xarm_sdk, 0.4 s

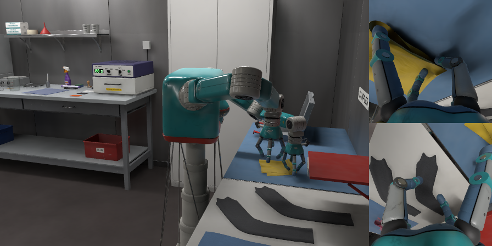R 341 -266 158, 0 0 -100, 99 -15 0, 44, tips 0 -29 123, 96 0 108, 0 28 123, -96 0 109. L 463 -45 22, 0 0 -100, 100 -5 0, 23, tips 0 20 123, 91 0 113, 0 -16 123, -89 0 114. Base. Camera 232 -1601 628, -17 95 -25, 98 17 -1
right.set_servo_cartesian([340.7, -265.7, 158.1, -180.0, -0.3, 81.6])
right.set_gripper_position(295)
right.move_thumb(0.0, -28.6, 123.3)
right.move_index(96.2, 0.0, 108.4)
right.move_middle(0.0, 28.4, 123.1)
right.move_ring(-95.5, 0.0, 109.3)
left.set_servo_cartesian([462.7, -44.9, 22.3, -180.0, -0.2, 87.0])
left.set_gripper_position(155)
left.move_thumb(0.0, 20.2, 122.9)
left.move_index(90.7, 0.0, 112.9)
left.move_middle(0.0, -16.2, 122.5)
left.move_ring(-89.2, 0.0, 113.7)
base.move(0.0, 0.0, 0.0)

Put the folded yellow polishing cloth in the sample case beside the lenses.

right.set_servo_cartesian([340.6, -265.6, 158.1, -180.0, -0.3, 81.6])
right.set_gripper_position(297)
right.move_thumb(0.0, -29.1, 123.2)
right.move_index(96.3, 0.0, 108.3)
right.move_middle(0.0, 28.6, 123.0)
right.move_ring(-96.4, 0.0, 108.8)
left.set_servo_cartesian([463.5, -44.9, 25.4, -180.0, -0.2, 87.0])
left.set_gripper_position(227)
left.move_thumb(0.0, 22.6, 123.1)
left.move_index(95.5, 0.0, 109.1)
left.move_middle(0.0, -24.0, 123.2)
left.move_ring(-96.0, 0.0, 108.6)
